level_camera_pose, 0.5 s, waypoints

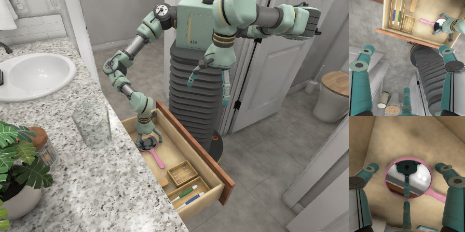R -112 801 693, 0 100 0, 54 0 -84, 131, tips 0 -74 147, 64 37 146, -64 37 146. L 149 382 577, 0 100 0, -98 0 22, 142, tips 0 82 147, 71 -41 147, -71 -41 147. Camera 1516, 3 67 74, 100 -4 0
R472700423500600500554500416131t500500500i500500500m500500500 L537595394500600500402500522142t500500500i500500500m500500500

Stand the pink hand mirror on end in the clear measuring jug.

R472703423500600500554500416132
